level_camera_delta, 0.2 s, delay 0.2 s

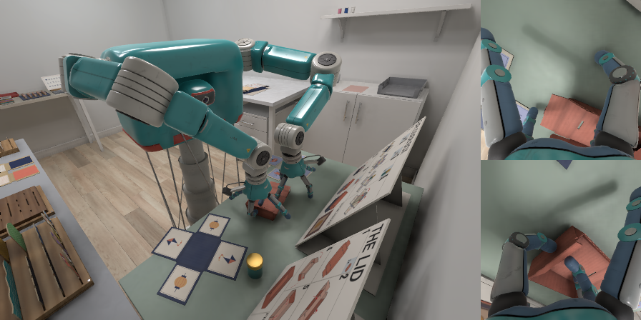R 29 490 508, 4 100 8, 48 -8 87, 20, tips 0 -17 112, 96 0 108, 0 16 111, -96 0 108. L 168 489 613, 18 98 12, 58 -1 -82, 114, tips 0 64 123, 95 0 110, 0 -64 123, -94 0 110. Base. Camera 508, -3 52 85, 100 5 0

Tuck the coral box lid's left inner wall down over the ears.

R499501499499500502499t500500500i500500500m500500500r500500500 L483467491501496498502t500501500i501500498m500500499r503500502 B500500500
